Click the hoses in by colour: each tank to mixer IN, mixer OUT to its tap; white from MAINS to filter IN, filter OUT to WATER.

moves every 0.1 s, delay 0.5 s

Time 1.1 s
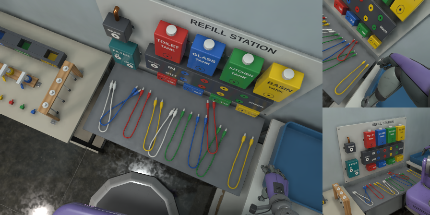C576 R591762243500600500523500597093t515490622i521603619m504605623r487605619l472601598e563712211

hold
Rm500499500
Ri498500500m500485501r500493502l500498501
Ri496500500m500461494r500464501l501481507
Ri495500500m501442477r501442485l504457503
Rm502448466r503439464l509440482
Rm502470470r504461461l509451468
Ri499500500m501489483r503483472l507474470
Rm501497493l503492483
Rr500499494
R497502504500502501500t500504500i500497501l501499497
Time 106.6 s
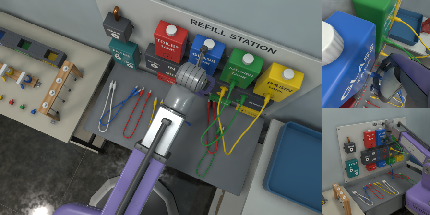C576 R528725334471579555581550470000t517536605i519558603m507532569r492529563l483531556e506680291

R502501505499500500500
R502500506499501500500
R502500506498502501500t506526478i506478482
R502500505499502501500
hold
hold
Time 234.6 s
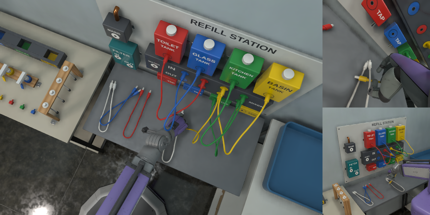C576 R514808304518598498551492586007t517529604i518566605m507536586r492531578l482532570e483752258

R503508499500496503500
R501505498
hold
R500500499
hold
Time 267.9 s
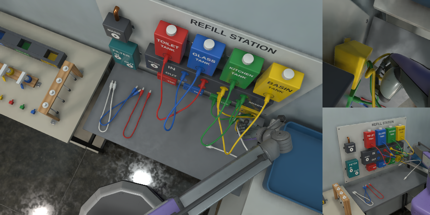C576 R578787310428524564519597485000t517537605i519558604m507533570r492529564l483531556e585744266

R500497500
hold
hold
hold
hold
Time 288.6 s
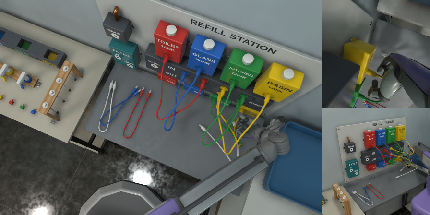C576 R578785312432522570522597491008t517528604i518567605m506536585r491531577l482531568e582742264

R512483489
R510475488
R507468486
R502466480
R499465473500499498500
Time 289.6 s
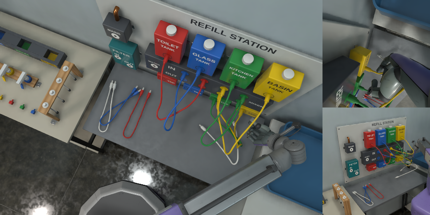C576 R585769300432523569523597490007t518529604i518566605m506536587r491532578l482532570e587728254

R473507447502482478500
R471512456501480476500
R470518466501480475500
R470522480501480476500
R471525492502480476500
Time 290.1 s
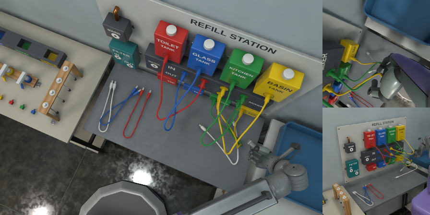C576 R577763274428537559545589499007t518529604i518566605m506536587r491532578l482532570e575720233

R472527500502480476500
R472528503502481475500
R472529505502480475500
R471529507502480475500
R474529515502481475500
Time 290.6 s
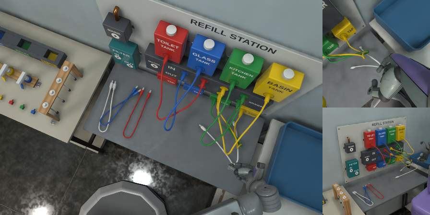C576 R563774259433565536574563522007t518529604i518566605m506536587r491532578l482532570e552723222

R476531524502481475500
R479531535502482476500
R481532544502483478500
R485530549502485480500
R490528551502487483500
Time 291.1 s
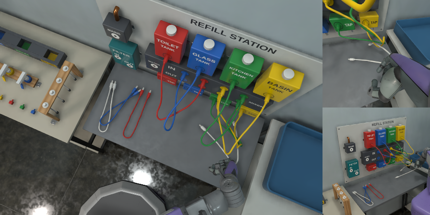C576 R549791263461590518581524554007t518529604i518566605m506536587r491532578l482532570e528734224

R496524549502491488500
R502521545502495494500
R505518539501498498500
R506515529
R505512520501500500500
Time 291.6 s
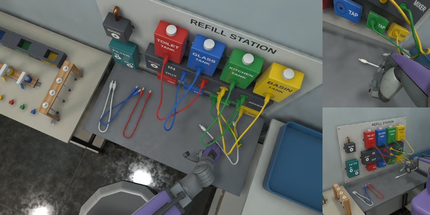C576 R543805283488598513568498573007t518529604i518566605m506536587r491532578l482532570e514749238

R503508510
R501504504
hold
R500500500
hold
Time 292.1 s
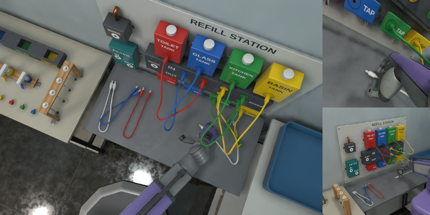C576 R545814300493599514564493577007t518529604i518566605m506536587r491532578l482532570e516758253

hold
R502503501
R505506503
R506511503
R505514502
R503513501501499500500
R502508500
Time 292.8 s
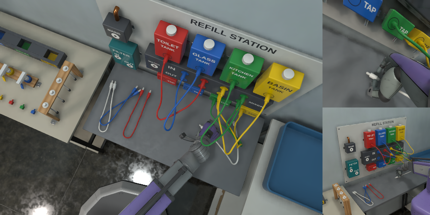C576 R545816301493599515564493577007t518529604i518566605m506536587r491532578l482532570e517760254

R501503499500500500500
R500501499
hold
hold
hold
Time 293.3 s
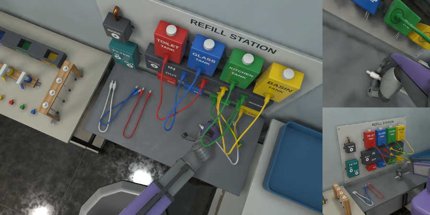C576 R547822303493599515563493577007t518529604i518566605m506536587r491532578l482532570e519765255

Rt499503500i500497500
Rt500505500i501495500
Ri501495499
Ri501495499
Rt500502500i501495499
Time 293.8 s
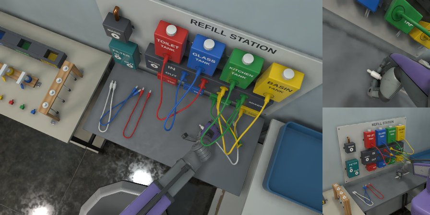C576 R547822303493599515564493577007t518529604i518566605m506536587r491532578l482532570e519765255

Rt500498499i500499499
Rt501509494i502489493m500499498r500499497l501500499
Rt502520487i504481485m500498496r501499496l501499497
Rt504527482i506476479m500498496l501499496
Rt504527482m500498496r500499496l502499496
R500498499t504527481m500498496r500499496l502500496
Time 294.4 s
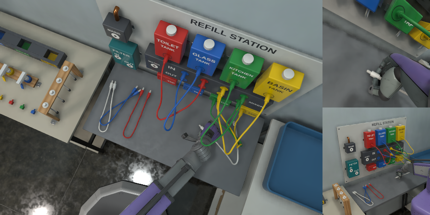C576 R547822303493599515564493577000t518533605i519560605m506536587r491532578l482532570e519765255

R499496498i506478482m500499496r500499496l501500496
R496494494500500501500t504527479m500499496r500499496l501499496
R492492489499499502500i506478481m500499496r500499496l500499496
R488492482497498503500t504525480i506479481m500499496r500499496
R483492476496496505500t503521484i504481485m500499496r500499496l500500497
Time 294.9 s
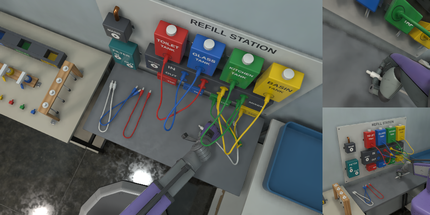C576 R547822303493599515564493577000t518535604i519556602m506534582r492530574l483531565e519765255

R478494471495495506500t503517488i504484489m500499496r500499496l500500497
R474496469494494507500t502513490i503487491m500499496r500500496
R472497469494495508500t503516488i503484489m500500496r500500496l500501499
R470498471494495508500t503519485i504482486
R467498475494494508500t504521483i505480484m500501498r500500497
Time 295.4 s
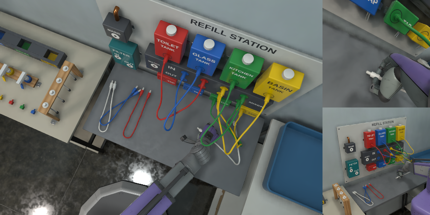C576 R544819297490599512562497578000t517536605i519557603m507532576r492529569l484530559e517761250

R465499478494494508500t504524481i505478481
R463499483494494507500t505526478i506477478
R464500490495495507500
R464500497495494507500i506477479
R465501504496494507500
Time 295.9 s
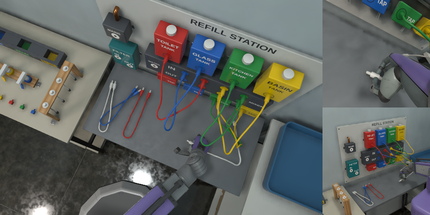C576 R529818282477597502555511583000t517536605i520557603m507532570r492528565l483531556e510756240

R467501507497494506500
R471501508498495505500
R478501507498496504500
R485501505t504522482i505479482
R492500503499499502500t503518486i504482486m500500499r500500497l500500499
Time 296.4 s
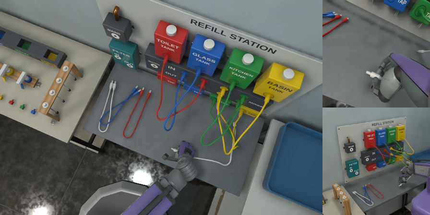C576 R511818276466594490544525586000t517536605i519557603m507532569r492528564l483531556e501755240

Rt502514490i503486490
Rt502511492i502488492r500500498
Rl501500501
hold
Rt502514491i501486492m500500501r500501500l501500502
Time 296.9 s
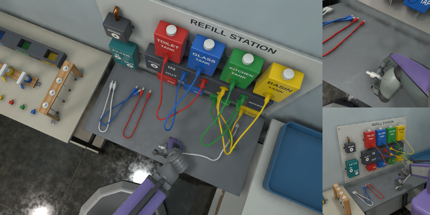C576 R499818279461591485536530588000t517536605i519557603m507532569r492528564l483531556e496755244

hold
hold
R500500500
hold
hold
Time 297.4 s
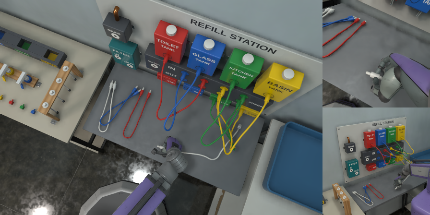C576 R499818279460590484536531588000t517536605i521558603m507532569r492528563l483531555e496755244

hold
R500497499
R500491499e500491499
R500482499e500482500
R500477500e500478500
R500479500e500480500
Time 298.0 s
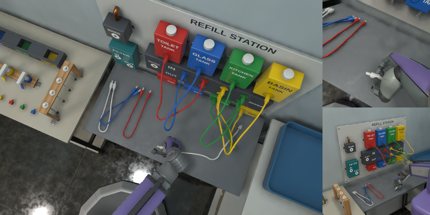C576 R499818280460590484536531588000t516536605i520558604m507532570r493529563l483531556e496755244

R500484500e500484500
hold
hold
hold
hold
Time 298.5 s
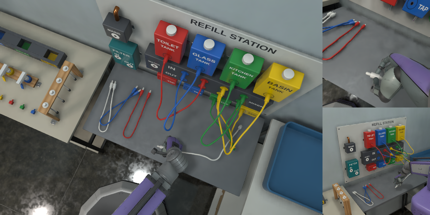C576 R499811279460590484536531588000t516536605i520558604m507532570r493529563l483531556e496747244

hold
R497500501
R493500503499499500500
R486501505498498501500
R479503508497497501500
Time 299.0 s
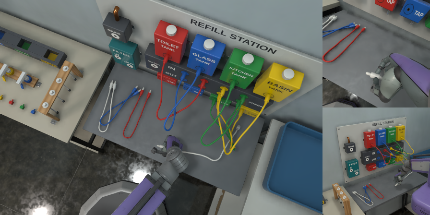C576 R499808279460590484536531588000t516536605i520558604m507532570r493529563l483531556e496745244

R473504510496496502500
R470504512496496502500
R470503512
R472503511498498501500t503516489i502485489r499500499
R474502511t503514490i502486490
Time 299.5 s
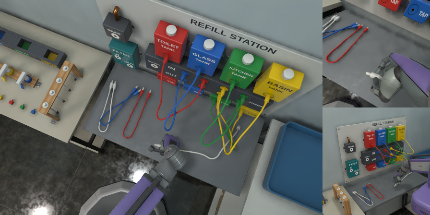C576 R493809281460590481533534588000t516536605i520558604m507532570r493529563l483531556e493746247

R475501511i502486491
R475501511
R475501510
R478501509t503516489i503485490
R482501508t503514491i503486491
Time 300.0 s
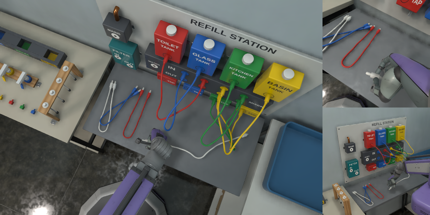C576 R479811287459588474528539588000t516536605i520558604m507532570r492529563l483531556e483747254

R487501506
R492500503
hold
R499499500
hold
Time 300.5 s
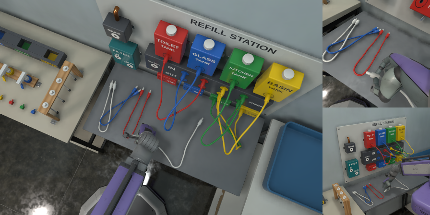C576 R467812292459588474528539588000t516536605i519558604m507532570r492529563l483531556e474747259

hold
hold
R506499497
R512499495501501500500
R523499491501503500500
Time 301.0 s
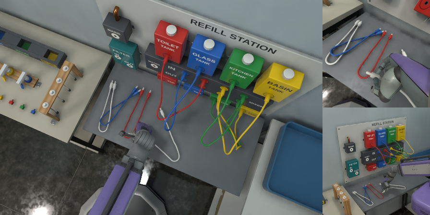C576 R465812293459588475528539588000t516535605i519558604m507532570r492529563l483531556e472748259

R532498487502504500500
R542498483503504499500
R548498481504505499500t503516489i503485490
R550500480504504499500t503519487i504483487
R550502479504503499500t504521485i505481485
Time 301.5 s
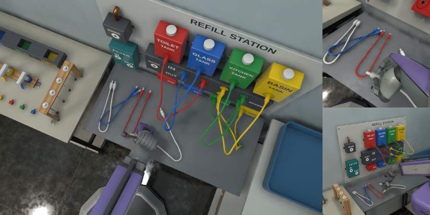C576 R469812292459588476530538588000t516535605i519558604m507532570r492529563l483531556e475748257

R549503480505502498500t504524482i505479482
R549504480506502498500t505526479i506477480
R547507481507501498500t506528477i507476478
R544510482507501497500i506476478
R538513485507501497500
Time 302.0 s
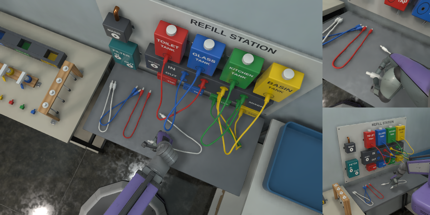C576 R493812283457589485536532588000t516536605i519557603m507532570r492529563l483531556e493748247

R529515488507501497500
R520516492505500498500
R513515494504500498500
R506511497
R502506499
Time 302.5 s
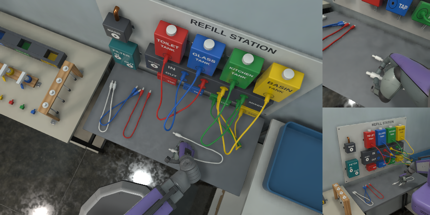C576 R515816274460592497539520590000t516536605i519557603m507532570r492529563l483531556e510754235

hold
hold
hold
hold
hold
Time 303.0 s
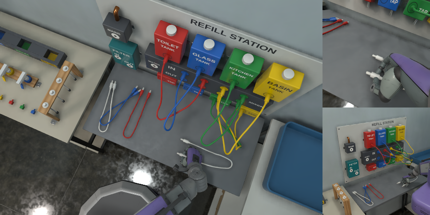C576 R522823272462593503540513591000t516536605i519557603m507532570r492529563l483531556e515761231

Rt503519487i503483488l500500501
Rt500504498i500497498r500500499l500500501
Rt500499500i500501500r501500500l501500500
Rr501500500l501500500
Rt500499499i501500500r499500500
Rt501499499i500500499r499500500
Rt500495500i499503500
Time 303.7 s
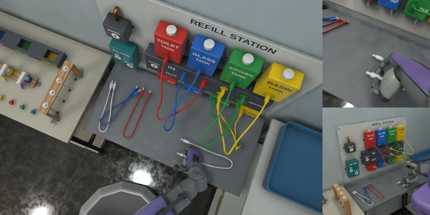C576 R522823272462593503540514591000t516536606i519558604m507532570r492529563l483531556e515761231

Rt500492499i498507501m500501507r500501506l499500504
Rt501493499i498508501m500501511l500499507
Rt501498499i499504501l500500507
R500498500t501502499m500501504r499502508l500501507
R499494500m500501503r499501503l500501505
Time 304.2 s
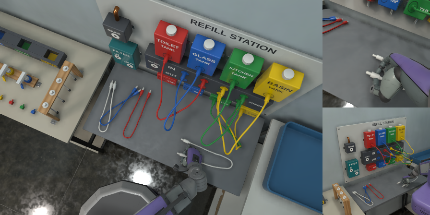C576 R522823272462593503540514591000t516533605i519561604m507532570r492529564l483531556e515761231

R497489503500502500500i500499500m500501503r499501503
R493483511498507500500r500501503l500501502
R487482521497512499500m500501503l500501502
R479484533497518497500m500501503l500501502
R474489541498522496500r500500502l500501504
